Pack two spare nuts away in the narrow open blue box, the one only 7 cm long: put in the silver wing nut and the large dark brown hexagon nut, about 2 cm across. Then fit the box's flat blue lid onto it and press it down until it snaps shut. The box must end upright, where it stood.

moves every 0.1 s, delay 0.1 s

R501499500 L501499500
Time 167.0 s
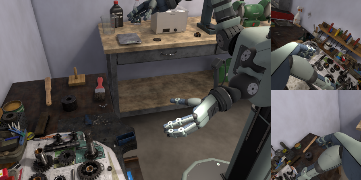C535 R500552438431545444444515581080t513490603i518589604m503590605r489590602e580520496 L520590349410532530528490595081t513510603i518411604m503411605r489410602e600528329

R501502500 L501502501
R502509501e499509500 L501509501e498510500
R501517501e499518500 L501518500e499519500
R501523501e498522500 L501523500e498522501
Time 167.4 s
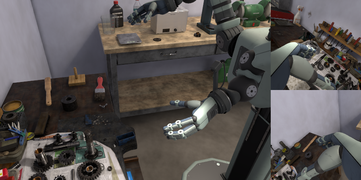C535 R500556438431545444444515581080t513490603i518589604m503590605r489590602e580521496 L520593349410532530528489595081t513510603i518411604m503411605r489410602e599529330

R501524500e498521499 L501523501e495521502
R501521500e499520499 L502521501e497521500
R502519500e499520499 L502519501e499521500
R502517500e500520500 L502517500e501520499
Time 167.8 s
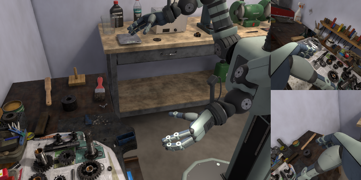C535 R500566438431545444444515581080t513490603i518589604m503590605r489590602e579530496 L520603349410532530528489595081t513510603i518411604m503411605r489410602e598538330

R501512501e501519500 L501511500e506519497
R501504501 L501504501
hold
hold
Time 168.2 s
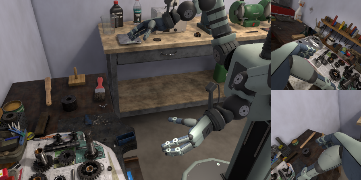C535 R500570438431545444444515581080t513490603i518589604m503590605r489590602e580538496 L520607349410532530528489595081t513510603i518411604m503411605r489410602e600545329

hold
hold
hold
Ri499500500m500489500r500496501
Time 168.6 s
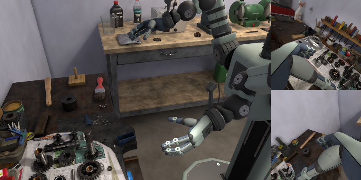C535 R500570438431545444444515581080t513490603i518589604m503590605r489590602e580537496 L520607349410532530528489595081t513510603i518411604m503411605r489410602e600545330

Ri497500500m500467492r500476499
Ri496500500m501453473r501450481
Ri496500500m502461461r502451459
Rm502481467r503472456
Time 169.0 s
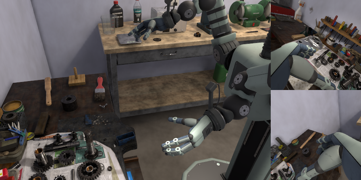C535 R500570438431545444444515581066t513490603i514589604m504547588r489550593e580537496 L520607349410532530528489595081t513510603i518411604m503411605r489410602e600545330

Rr501493472
Rm500499494
hold
R499500500500499500500t500502501i500497501
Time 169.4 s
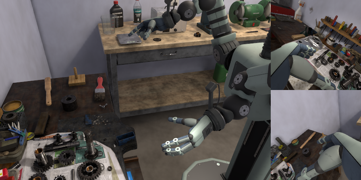C535 R500570438431545444444515581060t513489603i513589604m505537563r491534556e580537496 L520607349410532530528489595081t513510603i518411604m503411605r489410602e600545330

R494501501501496499500t500503501
R490505502503493498500t500502501i500495502
R489510502504488496500t500504501
R489514502505484495500t500506502i500492502m500500499r500500499e481522525
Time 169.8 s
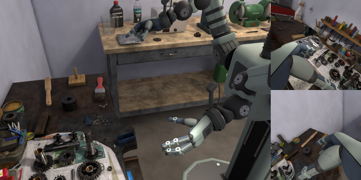C535 R497572438437549440438514577056t513492604i513585605m505537563r491534556e578539498 L520607349410532530528489595081t513510603i518411604m503411605r489410602e600545330

R489515503506483496500t500501500i500501499e477527527
R489516503507483496500t500503500i500500499e481525522
R490515501507482496500t500503499i500501498 L501499500
R492515500508482497500t500505496i500498494r500500501
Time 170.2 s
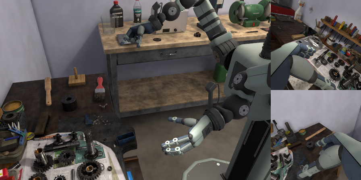C535 R492579439457559431421513560049t513496605i513579607m505537562r491534555e570549508 L520607349410533530528490595081t513510603i518411604m503411605r489410602e600545329

R492515501508483498500t500508491i500495490m500500501
R491516501508483498500t500509488i500493488
R490516500508483497500t499503494i500497494
R491516500508483498500t500502495i500497494
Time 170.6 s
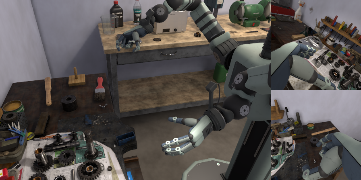C535 R488586439478569431409510539035t513507595i513572595m505537563r491534556e567555513 L520607349410532530528490595081t513510603i518411604m503411605r489410602e600545329

R491516500508483499500t500503496i500496497
R492516500508483500500t500504496i500496497
R492516499508482500500t500505498i500496499
R492516499508483501500t500504499i500496500
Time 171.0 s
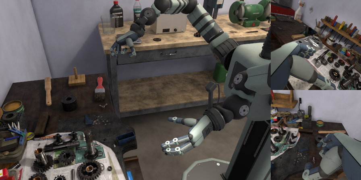C535 R484594440496577436402508516029t513510591i513568591m505537563r491534556e563558513 L520607349410532530528489595081t513510603i518411604m503411605r489410602e600545329

R491517499508483501500t501505500i501495500
R492517500508483502500t501505500i501495500
R492516499508483503500i501495500
R492516499508483503500i500495500
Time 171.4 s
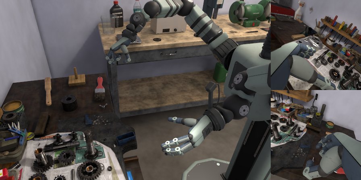C535 R481602440510585448401506491021t514515591i514562591m505537563r491534556e558560509 L520607349410532530528489595081t513510603i518411604m503411605r489410602e600545329

R493517499508483503500t500502500
R493517499508484503500t500502500i500498500
R493516499507483504500t500503500
R493517499507483505500t500502499i501497499m500500499r500500499
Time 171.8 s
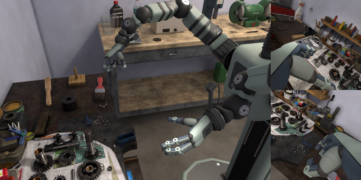C535 R477610440518591462406504466016t514518591i514558591m505537563r491534556e553561504 L520607349410532530528490595081t513510603i518411604m503411605r489410602e600545329

R493517499507483505500t500506498i501493498m500500498r500500498
R493517499506484505500t500501500i500500501m501500500r501500500
R493517500506484506500t500501501i499502501m500500501r500500501
R493518500505483507500t500499501m500500501r500500501
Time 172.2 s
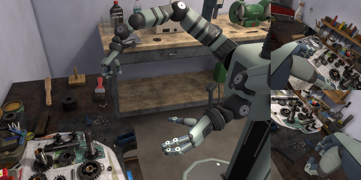C535 R473618440518595477417502444011t514522590i515555591m506536562r492534555e549563498 L520607349410532530528489595081t513510603i518411604m503411605r489410602e600545329

R494517499505483507500
R494517499505484507500
R494518499505484507500
R494518500504483508500
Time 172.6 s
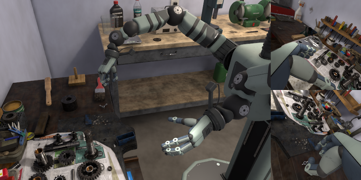C535 R469626440513599489434500425012t514521591i514557592m505536562r492534556e544566493 L520607349410532530528490595081t513510603i518411604m503411605r489410602e600545329

R495518500503483508500
R494518500502484508500
R494518500502484508500
R495518500502483509500
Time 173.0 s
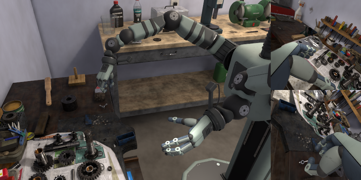C535 R466634440503600496456497410012t514521591i514557592m505536562r492534556e541571490 L520607349410532530528490595081t513510603i518411604m503411605r489410602e600545329

R495518500502483509500
R495518500501484509500
R495518500500484509500
R495519501499483509500
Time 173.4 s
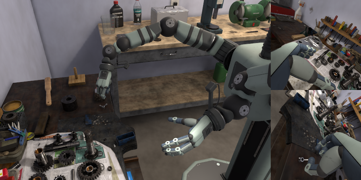C535 R463642440490599497481495402012t514521591i514557592m505536562r492534556e537577487 L520607349410532530528489595081t513510603i518411604m503411605r489410602e600545329

R495519501499483509500
R496517500499485508500
R497513500499489506500
R499509500499492504500
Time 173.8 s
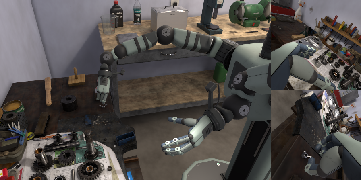C535 R460650440479597493505494400012t514521591i514557592m505536562r492534556e534587485 L520607349410532530528489595081t513510603i518411604m503411605r489410602e600545329

hold
hold
hold
hold
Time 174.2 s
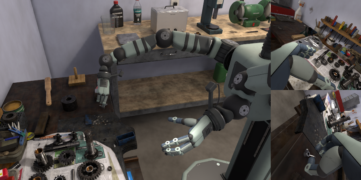C535 R459652440477597491510493401012t514521591i514557592m505536562r492534556e533590484 L520607349410532530528489595081t513510603i518411604m503411605r489410602e600545329

hold
hold
R502498500
R503498500
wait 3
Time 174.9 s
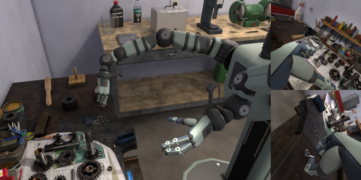C535 R459652440477597491510493401012t514521591i514557592m505536562r492534556e534590484 L520607349410532530528490595081t513510603i518411604m503411605r489410602e600545329

R499507497
R498514494
R499515495 L501500500
R500512498500501501500
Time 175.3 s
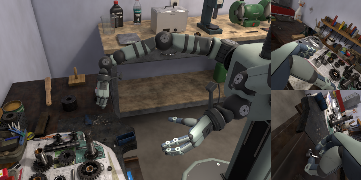C535 R458656439477597491510493401012t514521591i514557592m505536562r492534556e533593483 L520607349410532530528490595081t513510603i518411604m503411605r489410602e600545329

R502507500
hold
hold
Rt501501501i500498500
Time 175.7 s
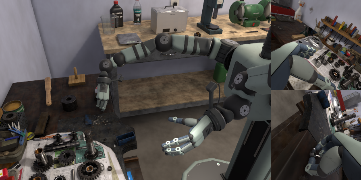C535 R458658439476597491509493401012t513522590i514557592m505536562r492534556e533595482 L520607349410532530528490595081t513510603i518411604m503411605r489410602e600545329

Rt502504501i501495500
Rt501504501
Rt501504500i501495500
Ri500495500
Rt501502500i500495500
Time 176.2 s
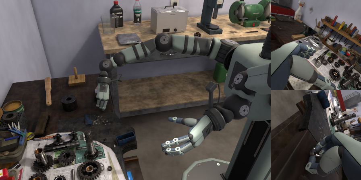C535 R458658439476597491509493401006t514525590i515552592m505536562r492534556e533595482 L520607349410532530528490595081t513510603i518411604m503411605r489410602e600545329

Rt501502500i501495500
Rt500499500i500499500
Rt500502499i500497498m500500498r500500498
Rm500500497
